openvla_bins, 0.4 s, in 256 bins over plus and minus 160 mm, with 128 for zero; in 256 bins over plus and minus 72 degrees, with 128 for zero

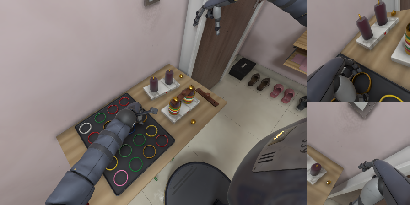R 235 -336 619, 3 57 82, -65 -61 45, 96, tips 15 -12 123, 24 105 124, 6 106 125, -10 40 66, -22 39 60. L -65 73 703, 19 53 83, 19 81 -56, 54, tips 15 -12 124, 24 -80 125, 7 -81 125, -10 -41 65, -21 -39 59. Base. Camera 645, -3 -57 -82

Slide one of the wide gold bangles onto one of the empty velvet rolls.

128 128 128 128 128 128 255 128 128 128 128 128 128 128 128 128 128 128 128 128 128 128 150 75 115 127 126 124 103 128 126 128 128 129 128 128 129 128 128 128 126 128 128 127 128 128 128
